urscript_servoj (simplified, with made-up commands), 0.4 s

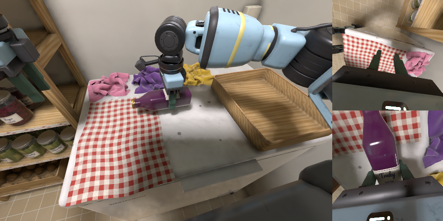R joints 130 29 -93 92 97 -90 -24, 546 -123 56, 0 1 -100, 100 -4 0, 55. L joints 150 37 -103 91 -68 95 -39, 541 208 171, 0 0 -100, 100 -1 0, 35. Torso joints 334. Base. Camera 214 -21 383, 65 -18 -74, -26 -96 0
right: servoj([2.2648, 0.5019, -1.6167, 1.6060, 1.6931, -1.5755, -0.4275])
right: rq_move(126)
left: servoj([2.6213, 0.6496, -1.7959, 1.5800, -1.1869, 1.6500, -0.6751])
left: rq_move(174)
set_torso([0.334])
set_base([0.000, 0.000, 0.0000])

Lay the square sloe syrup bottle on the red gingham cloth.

right: servoj([2.2488, 0.3842, -1.5973, 1.5991, 1.6884, -1.5723, -0.3169])
right: rq_move(150)
left: servoj([2.6141, 0.6515, -1.7992, 1.5847, -1.1898, 1.6433, -0.6737])
set_torso([0.338])
